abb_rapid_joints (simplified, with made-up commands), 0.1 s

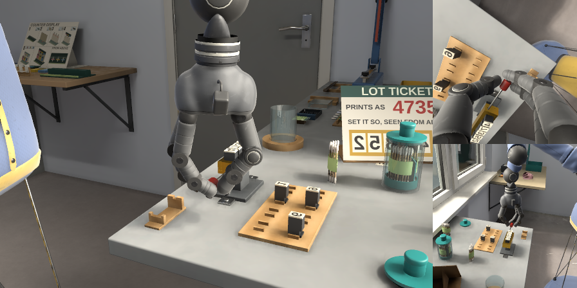R joints 119 26 -111 126 -66 20 -2, 568 -36 74, -7 4 -100, -98 -18 6, 9, tips 0 -18 175, 15 4 173, -15 23 179. Torso joints 502. Camera 669 -583 311, -16 94 -31, 99 16 -2
MoveAbsJ [119.2,26.5,-111.4,126.2,-66.0,19.7,-1.8], v10, fine, tool0;
g_MoveTo 9.0;
Set_thumb [0.0,-18.4,175.0];
Set_index [15.2,3.8,173.4];
Set_middle [-15.2,22.5,178.5];
Set_torso [502.1];

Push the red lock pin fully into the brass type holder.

g_MoveTo 19.5;
Set_thumb [0.0,-22.3,175.8];
Set_index [15.2,18.8,177.4];
Set_middle [-15.2,22.4,177.5];
